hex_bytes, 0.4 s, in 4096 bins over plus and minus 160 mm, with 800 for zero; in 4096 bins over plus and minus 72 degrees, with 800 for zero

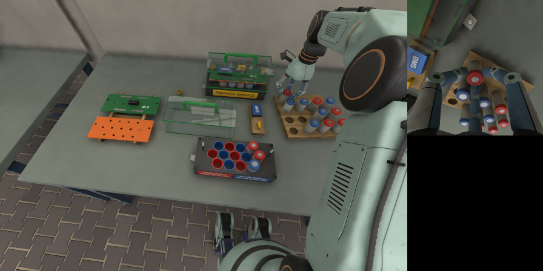R 352 494 505, 0 100 -1, 100 0 3, 31, tips 0 -24 147, 20 12 147, -20 11 147. Base. Camera 1417, 0 86 51, 100 0 0

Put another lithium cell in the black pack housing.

800800800800800800EB88008B37AA72C7777818D277D786800800800
